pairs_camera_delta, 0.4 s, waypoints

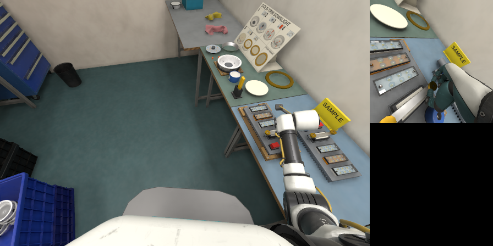R 512 34 763, 0 57 82, 74 -55 38, 9, tips 17 30 107, 18 63 108, 6 45 62, -10 43 56, -22 42 51. Base. Camera 709, 0 -57 -82

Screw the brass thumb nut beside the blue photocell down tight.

position x=+0 y=+0 z=+0 rotation rx=-0.1 ry=+3.9 rz=+5.8 grip=-9 thumb thumb_x=+3 thumb_y=+10 thumb_z=-4 index index_x=+2 index_y=-12 index_z=-6 middle middle_x=+0 middle_y=+0 middle_z=+0 ring ring_x=+0 ring_y=+0 ring_z=+0 little little_x=+1 little_y=-1 little_z=+0 | base forward=+0 left=+0 turn_left=+0.0
